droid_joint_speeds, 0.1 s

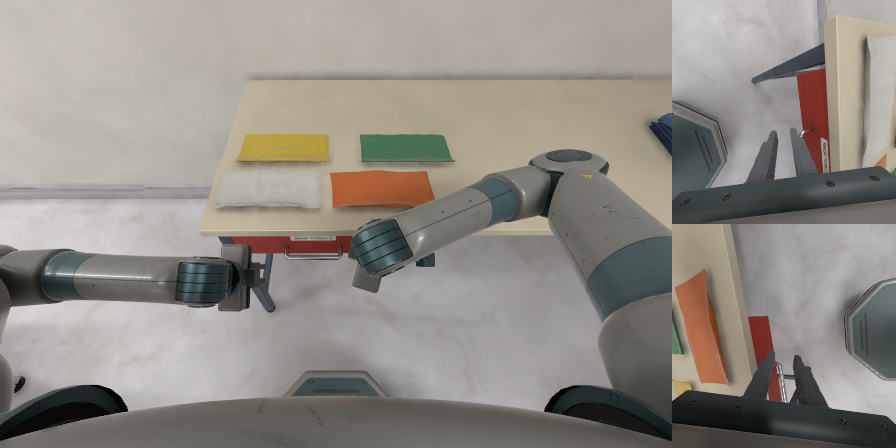R joints 70 24 -101 138 43 -103 40, 431 -74 836, 39 -4 -92, -88 29 -38, 34. L joints 49 51 -93 142 19 -86 2, 427 193 779, 46 -8 -88, 89 0 46, 23. Torso joints 716. Base. Head 0 55. Camera 127 1 1430, 57 0 -82, 0 -100 0

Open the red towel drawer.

[0.04, 0.24, 0.40, -0.11, 0.42, 0.06, 0.31, 0.72, 0.00, 0.00, 0.03, -0.10, 0.02, 0.28, -0.08, 0.80, 0.000, 0.000, 0.000, 0.00, 0.00, 0.00]
